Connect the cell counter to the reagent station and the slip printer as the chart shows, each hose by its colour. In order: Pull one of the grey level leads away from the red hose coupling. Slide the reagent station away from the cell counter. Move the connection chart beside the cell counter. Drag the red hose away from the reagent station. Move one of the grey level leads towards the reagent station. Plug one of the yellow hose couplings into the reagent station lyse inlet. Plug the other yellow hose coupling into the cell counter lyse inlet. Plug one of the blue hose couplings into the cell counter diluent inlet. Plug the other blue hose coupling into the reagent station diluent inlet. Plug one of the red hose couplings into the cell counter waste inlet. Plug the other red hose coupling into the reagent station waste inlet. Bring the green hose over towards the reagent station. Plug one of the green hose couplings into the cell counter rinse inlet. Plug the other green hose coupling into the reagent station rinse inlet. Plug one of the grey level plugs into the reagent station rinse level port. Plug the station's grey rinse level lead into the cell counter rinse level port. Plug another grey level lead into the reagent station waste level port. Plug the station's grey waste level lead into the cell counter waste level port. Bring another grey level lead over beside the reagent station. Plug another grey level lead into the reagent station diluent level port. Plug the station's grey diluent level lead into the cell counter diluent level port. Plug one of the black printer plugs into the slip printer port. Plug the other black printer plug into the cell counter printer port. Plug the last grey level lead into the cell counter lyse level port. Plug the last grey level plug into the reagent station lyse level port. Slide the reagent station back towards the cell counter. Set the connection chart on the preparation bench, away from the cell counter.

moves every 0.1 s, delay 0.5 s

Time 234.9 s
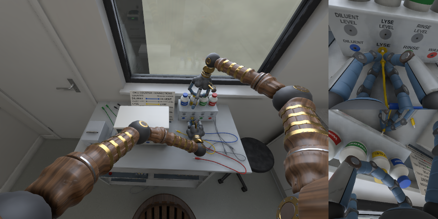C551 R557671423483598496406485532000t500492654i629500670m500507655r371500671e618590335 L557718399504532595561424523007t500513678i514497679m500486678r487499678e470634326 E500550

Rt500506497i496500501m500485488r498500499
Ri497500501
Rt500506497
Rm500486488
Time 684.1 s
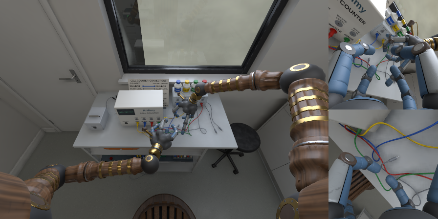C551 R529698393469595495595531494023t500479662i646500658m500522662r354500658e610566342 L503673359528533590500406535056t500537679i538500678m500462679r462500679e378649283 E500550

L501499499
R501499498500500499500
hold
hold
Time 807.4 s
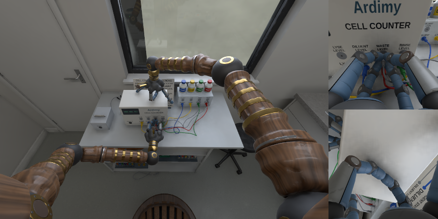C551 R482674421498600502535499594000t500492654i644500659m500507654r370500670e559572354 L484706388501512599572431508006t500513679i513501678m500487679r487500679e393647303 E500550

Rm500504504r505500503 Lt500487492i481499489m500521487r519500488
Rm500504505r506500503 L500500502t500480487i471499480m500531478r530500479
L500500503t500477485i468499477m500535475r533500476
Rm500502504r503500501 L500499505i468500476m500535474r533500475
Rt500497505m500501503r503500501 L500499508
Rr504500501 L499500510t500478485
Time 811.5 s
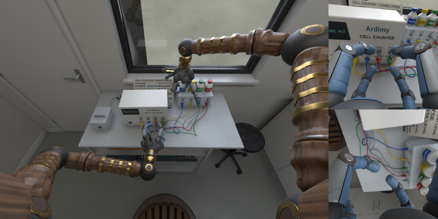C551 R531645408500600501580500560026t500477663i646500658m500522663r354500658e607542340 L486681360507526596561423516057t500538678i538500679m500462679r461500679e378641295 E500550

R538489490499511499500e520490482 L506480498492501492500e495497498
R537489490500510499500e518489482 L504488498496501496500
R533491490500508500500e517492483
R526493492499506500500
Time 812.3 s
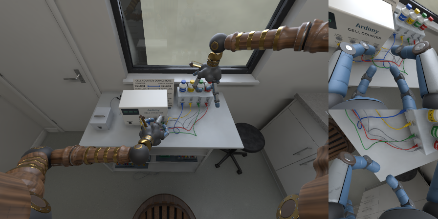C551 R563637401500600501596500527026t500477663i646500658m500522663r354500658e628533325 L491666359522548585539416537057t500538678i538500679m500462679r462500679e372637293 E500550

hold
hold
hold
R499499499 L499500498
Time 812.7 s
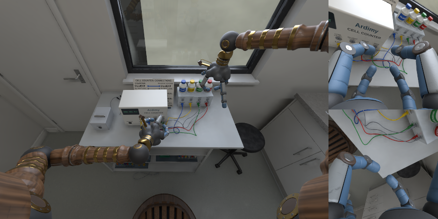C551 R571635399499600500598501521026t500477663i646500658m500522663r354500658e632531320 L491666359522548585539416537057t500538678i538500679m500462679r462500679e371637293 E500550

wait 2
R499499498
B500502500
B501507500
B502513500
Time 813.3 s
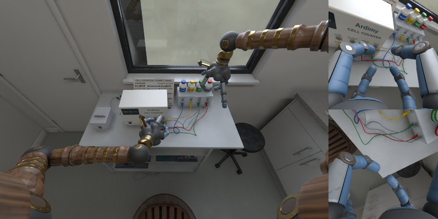C551 R571635399500600500598500521026t500477663i646500658m500522663r354500658e632531320 L491666358522548585539416537057t500538678i538500679m500462679r462500679e371637293 E500550

B503520500
B504527500
B505533500
B506538500
B507543500
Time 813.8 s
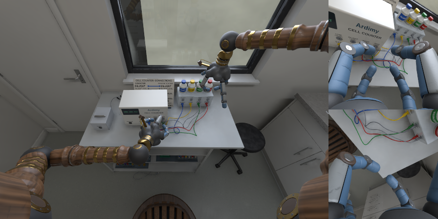C551 R571635399499600500598501521026t500477663i646500658m500522663r354500658e630531320 L490666358522548585540416537057t500538678i538500679m500462679r462500679e369637293 E500550

B508548499
R499499499 B508553499
B509557500
B509561500
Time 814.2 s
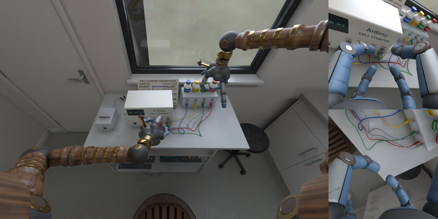C551 R571635399500600500598500521026t500477663i646500658m500522663r354500658e629531321 L490666359522548585539416537057t500538678i538500679m500462679r462500679e368637293 E500550

B510564500
B510566500
B511568500
B511569499
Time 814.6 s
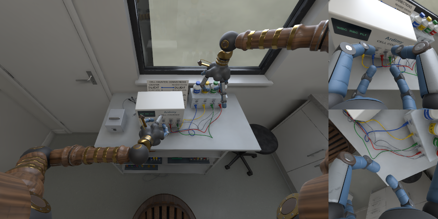C551 R571635399499600500598501521026t500477663i646500658m500522663r354500658e628531321 L490666358522548585540416537057t500538678i538500679m500462679r462500679e367637293 E500550

B511570499
B510570500
B510569500
B511567500
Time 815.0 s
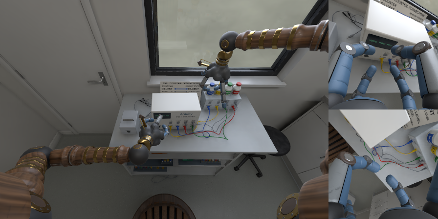C551 R571635399500600500598500521026t500477663i646500658m500522663r354500658e628531321 L491666358522548585539416537057t500538678i538500679m500462679r462500679e368637293 E500550

B511565500
B510563500
B509560499
B508556499
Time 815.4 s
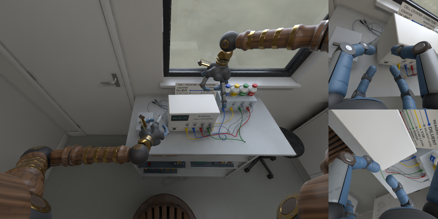C551 R571635399500600500598500521026t500477663i646500658m500522663r354500658e629531320 L491666358522548585539416537057t500538678i538500679m500462679r462500679e368637293 E500550

B508552500
B507547500
L501499499 B507542500
B506537500
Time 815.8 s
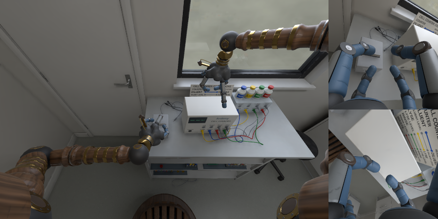C551 R571635399500600500598500521026t500477663i646500658m500522663r354500658e629531320 L491666358522548585539416537057t500538678i538500679m500462679r462500679e369637293 E500550

B505531500
B504525500
B503518500
B502512500
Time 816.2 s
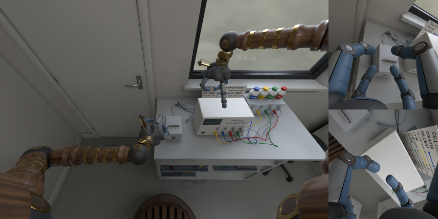C551 R571635399500600500598500521026t500477663i646500658m500522663r354500658e631531320 L491666358522548585539416537057t500538678i538500679m500462679r462500679e370637293 E500550

hold
hold
hold
hold
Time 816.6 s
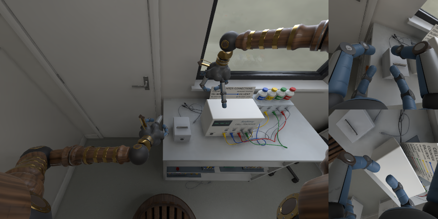C551 R571635399500600500598500521026t500477663i646500658m500522663r354500658e632531320 L491666358522548585539416537057t500538678i538500679m500462679r462500679e371637293 E500550

hold
hold
R492496508500496500500
R486495518500491500500
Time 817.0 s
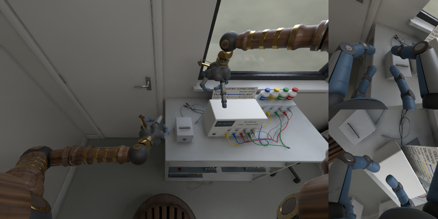C551 R571635399500600500598500521026t500477663i646500658m500522663r354500658e633531320 L491666358522548585539416537057t500538678i538500679m500462679r462500679e372637293 E500550

R481506524500486500500
R481518525500483500500
R482524523501482500500e478525524
R484525520501481500500e479524521
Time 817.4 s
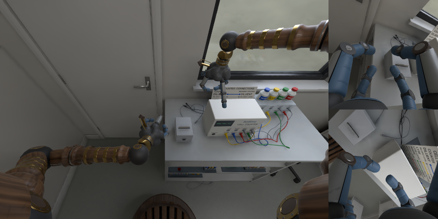C551 R571635399500600500598500522026t500477663i646500658m500522663r354500658e631532321 L491666358522548585539416537057t500538678i538500679m500462679r462500679e371637293 E500550

R486524517501481499500e480525519
R487523516501482500500e481525517
R487522516502482500500e481525516
R488522516502482500500e481523514
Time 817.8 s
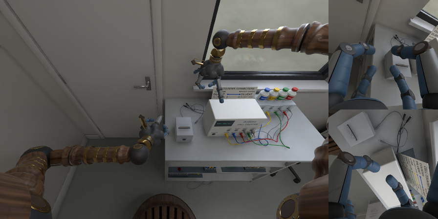C551 R563639410499600499590501543026t500477663i646500658m500522663r354500658e623541331 L491666358522548585539416538057t500538678i538500679m500462679r462500679e372637293 E500550

R488523515501482500500
R489523514501482500500
R489523514501482500500
R489523514501482500500
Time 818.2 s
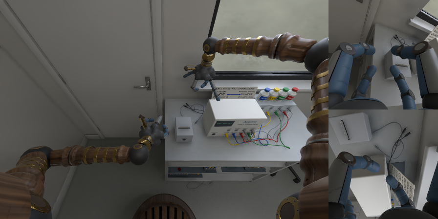C551 R557650418500600499575501567026t500477663i646500658m500522663r354500658e615551338 L491666358522548585539416537057t500538678i538500679m500462679r462500679e372637293 E500550

R489523513501481500500e476521511
R489524513501482500500
R489525514501482500500
R490528512501482500500
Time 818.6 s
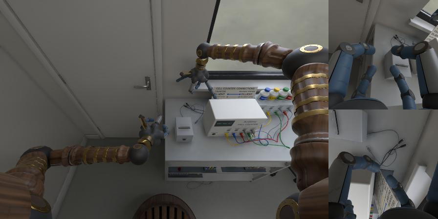C551 R552660425500600499553501585026t500477663i646500658m500522663r354500658e608561343 L491666358522548585539416537057t500538678i538500679m500462679r462500679e372637293 E500550

R491530512501482500500
R491533511501482500500
R491537510501482500500e464530505
R493539508501483499500e461531503
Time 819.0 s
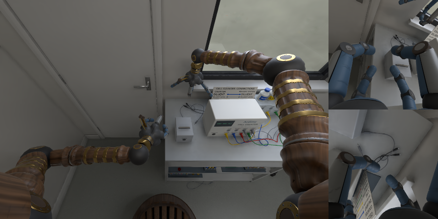C551 R547672432500600499527501596026t500477663i646500658m500522663r354500658e598571347 L491666358522548585539416537057t500538678i538500679m500462679r462500679e372637293 E500550

R495534505502488499500e469528501
R498526501501494500500
R501513499
R501503498501500500500
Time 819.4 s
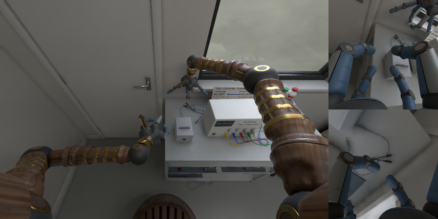C551 R544684437499600499502501600026t500477663i646500658m500522663r354500658e589580348 L491666358522548585539416537057t500538678i538500679m500462679r462500679e372637293 E500550

hold
hold
hold
hold
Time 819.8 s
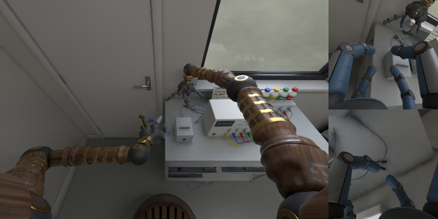C551 R541700440500600499483501599026t500477663i646500658m500522663r354500658e577592348 L491666358522548585539416537057t500538678i538500679m500462679r462500679e372637292 E500550

R501498499
hold
R501498498
hold
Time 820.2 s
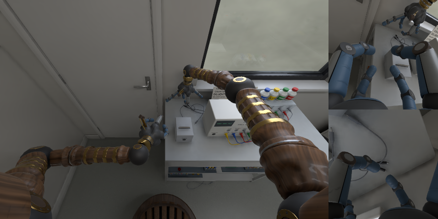C551 R542700440500600500484500599026t500477663i646500658m500522663r354500658e577592349 L491666358522548585539416537057t500538678i538500679m500462679r462500679e372637293 E500550

hold
hold
R501509499504499501500
R501519500508498502500
R502523500510497502500
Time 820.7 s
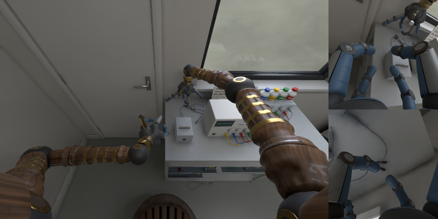C551 R542700440500600500484500599026t500477663i646500658m500522663r354500658e577591349 L491666358522548585539416537057t500538678i538500679m500462679r462500679e372637293 E500550

R502521501510497502500
R501522501509497502500e507511494
R500522500509497502500e505511496
R499520500506498501500
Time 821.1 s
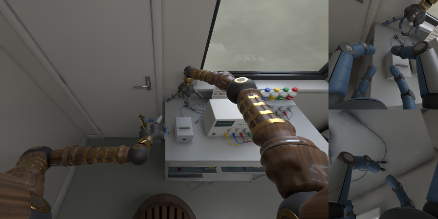C551 R542704441499600505482495598026t500477663i646500658m500522663r354500658e581593348 L491666358522548585539416537057t500538678i538500679m500462679r462500679e372637293 E500550

R500519499
R501517498
R500515498
R500511498
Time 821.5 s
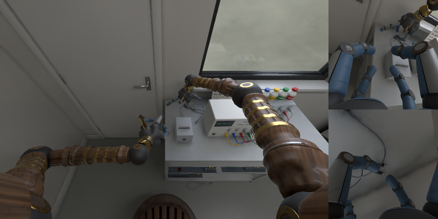C551 R542714442495598519478481596026t500477663i646500658m500522663r354500658e587597345 L491666358522548585539416537057t500538678i538500679m500462679r462500679e372637293 E500550

R500508498
R501504499
hold
hold
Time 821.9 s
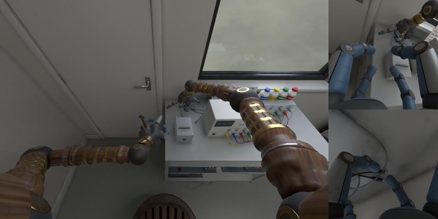C551 R542723443495598520478479595026t500477663i646500658m500522663r354500658e584603344 L491666358522548585539416537057t500538678i538500679m500462679r462500679e372637293 E500550

hold
R500498498t500503500m500497500
R499497498t500505500m500494500
R499495498t500505500
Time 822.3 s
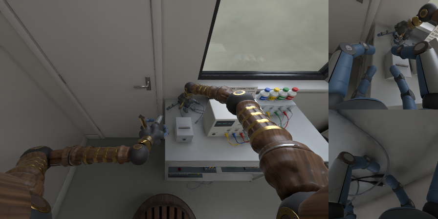C551 R542725443495598520478479595026t500477663i646500658m500522663r354500658e582605344 L491666358522548585539416537057t500538678i538500679m500462679r462500679e372637293 E500550

R500493498t500505500m500494500
R501492499t500505499m500494499
R500490498t500506500m500494500
R496482497t500505500m500494500e503488503
R493472495t500505500m500495500e507480505
R489464494t500505500m500494500e509476504
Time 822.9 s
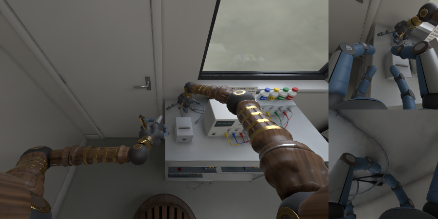C551 R542724442495598520478479595016t500482663i646500658m500517663r354500658e583604344 L491666358522548585539416537057t500538678i538500679m500462679r462500679e372637293 E500550

R489459493t500505500m500493501e510474504
R489456492t500506499m500493500e509473504
R490456492t500502498m500495498e508472503
R492456492t500506495i498500502m500491494r501500501
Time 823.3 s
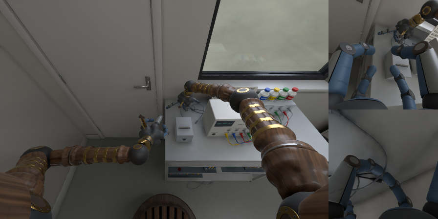C551 R541718442495598521478479595003t500488663i646500658m500511664r354500658e587598345 L491666358522548585539416537057t500538678i538500679m500462679r462500679e372637292 E500550

R493456492t500509492i493500506m500487490r505500504
R494455492t500511491i492500506m500484488r508500506
R496455493i492500506r508500506e506475500
R497455493i492500506r508500506e505472500 Le500500500
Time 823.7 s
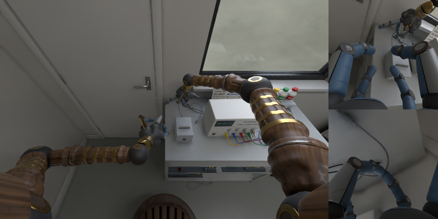C551 R536701439495598521478479595000t500490666i646500658m500508667r354500658e593584347 L491666358522548585539416537057t500538678i538500679m500462679r462500679e372637293 E500550

R499455493i492500505r508500506e506474497
R500455493i492500505r508500505e506475497
R501455493i492500505r508500505e505476497
R502455494i492500505r508500505e505477496
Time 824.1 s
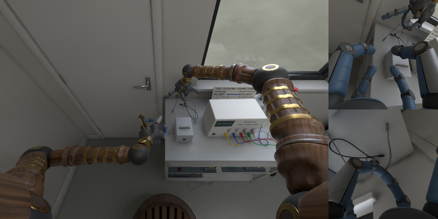C551 R533682436495598521478478595000t500491664i639500663m500505665r360500663e599571346 L491666358522548585539416537057t500538678i538500679m500462679r462500679e372637292 E500550

R502455493i492500505r508500505e505479496
R503456493i491500504r509500505e505479495
R504455494i492500504r507500504e504479495
R504456493i494500503r505500502e504479494
